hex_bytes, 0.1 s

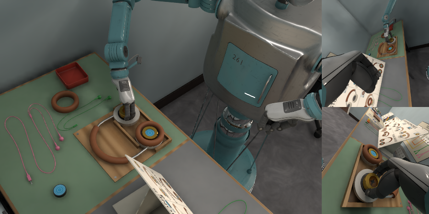R -31 925 773, 0 100 0, 31 0 -95, 48, tips 15 14 124, 22 78 125, 4 78 125. L 360 661 510, 0 100 0, 99 0 -14, 0, tips 21 -44 80, 18 -45 123, 6 -44 75. Base. Camera 969, 8 75 65, 99 -10 0

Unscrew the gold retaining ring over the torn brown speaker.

8008008007FF7FF5EEA5D7F97EB8008018137FF800800800800800800800800800FFF800800800800800800800800800800800800
